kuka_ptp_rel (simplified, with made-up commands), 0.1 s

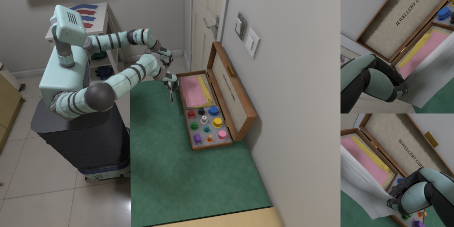R joints 140 63 -113 109 -116 68 -120, 586 -127 178, -1 0 -100, 100 0 -1, 0, tips 13 31 104, 18 43 105, 4 45 105. L joints 90 39 -40 103 99 -135 114, 587 66 177, -1 0 -100, -100 0 1, 1, tips 13 -31 104, 17 -43 105, 4 -44 105. Torso joints 125. Base. Camera 534 -813 883, 3 60 -80, 99 -13 -7

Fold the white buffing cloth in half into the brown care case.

R: PTP_REL {A1 -1.01, A2 -1.31, A3 0.24, A4 -2.47, A5 0.50, A6 -0.63, A7 -0.89}
R: GRIP(0.0)
L: PTP_REL {A1 -0.47, A2 -0.58, A3 0.80, A4 -1.95, A5 -2.03, A6 1.37, A7 -2.90}
L: GRIP(0.0)
